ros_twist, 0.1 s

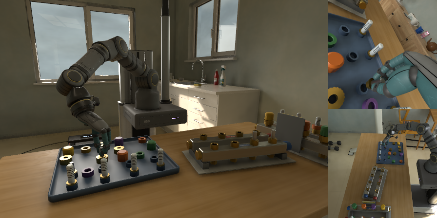R 506 -289 73, 0 0 -100, 85 53 0, 5, tips 13 29 105, 20 47 105, 5 46 106. Base. Camera 1050 -328 307, -90 39 -21, 39 92 0

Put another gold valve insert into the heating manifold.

twist: {linear: {x: 0.000, y: 0.000, z: 0.000}, angular: {x: 0.00, y: 0.00, z: 0.00}}
gripper: {position: 0.000}
thumb: {thumb_x: 0.000, thumb_y: 0.000, thumb_z: 0.000}
index: {index_x: -0.002, index_y: -0.016, index_z: 0.001}
middle: {middle_x: 0.002, middle_y: -0.012, middle_z: 0.000}
cmd_vel: {linear: {x: 0.000, y: 0.000}, angular: {z: 0.00}}
